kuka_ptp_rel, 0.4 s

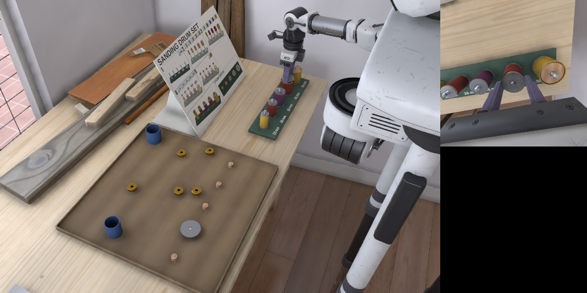R joints 98 98 -104 80 -80 77 -23, 545 -514 91, 0 0 -100, 5 -100 0, 46. Torso joints 618. Base. Camera 195 713 952, 32 -63 -70, -89 -46 1

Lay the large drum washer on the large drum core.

PTP_REL {A1 -0.15, A2 -0.59, A3 -0.44, A4 -0.25, A5 -0.36, A6 -0.48, A7 -0.06}
GRIP(58.8)
